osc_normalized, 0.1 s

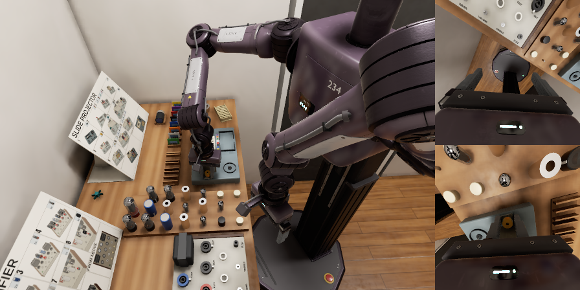R 366 -221 61, -1 0 -100, 86 -52 -1, 29. L 305 97 197, 0 0 -100, 8 -100 0, 110. Base. Camera 540 369 864, -24 -64 -73, -92 40 -4

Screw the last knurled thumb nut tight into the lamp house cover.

[-0.004, 0.001, 0.003, 0.001, 0.000, 0.122, 0.48, 0.000, 0.000, 0.000, 0.000, 0.000, 0.000, -1.00, 0.000, 0.000, 0.000]
